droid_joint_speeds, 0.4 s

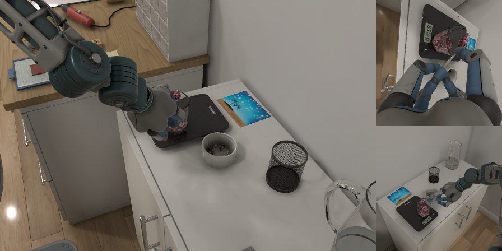R joints -54 100 30 110 -40 28 7, 566 -12 113, 47 33 -82, 80 -55 24, 0, tips 0 -9 156, 62 0 162, 0 10 157, 8 0 142. Torso joints 590. Camera 344 -627 709, 30 67 -68, 92 -40 1

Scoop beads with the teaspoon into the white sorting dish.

[0.04, 0.04, 0.03, 0.02, -0.10, -0.03, -0.02, 1.00, 0.000, 0.000, 0.000, 0.000, 0.000, 0.000, 0.000, 0.000, 0.000, 0.000, 0.000, 0.000, 0.000]
